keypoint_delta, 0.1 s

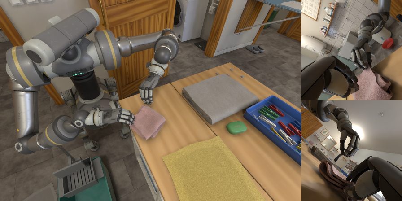R -87 529 371, 79 61 3, 61 -79 3, 9, tips 13 28 105, 18 49 105, 3 51 105, -11 49 102, -23 51 92. L -17 471 424, 4 91 -41, 66 28 70, 1, tips 12 -32 104, 17 -46 106, 4 -46 105, -11 -47 102, -23 -49 92. Camera 563, 0 74 67, 100 0 0

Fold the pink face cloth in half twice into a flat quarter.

R499501500505493501494508500t500506500i500495500m500495500r500495500l500495500 L500500500503501503497499497t500500500m500500500
